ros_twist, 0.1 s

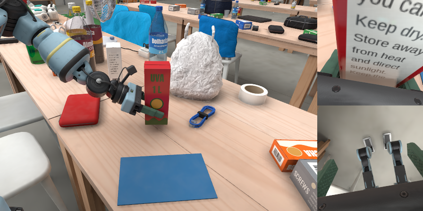R 366 10 228, 0 0 -100, 0 -100 0, 110. L 451 580 80, 90 10 -41, 11 -99 -1, 60. Camera 479 -3 457, -4 85 -53, 100 7 3

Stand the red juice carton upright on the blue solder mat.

right_twist: {linear: {x: 0.000, y: 0.000, z: 0.000}, angular: {x: 0.00, y: 0.00, z: 0.00}}
right_gripper: {position: 0.110}
left_twist: {linear: {x: 0.054, y: -0.235, z: 0.000}, angular: {x: -0.07, y: 0.01, z: -0.45}}
left_gripper: {position: 0.050}
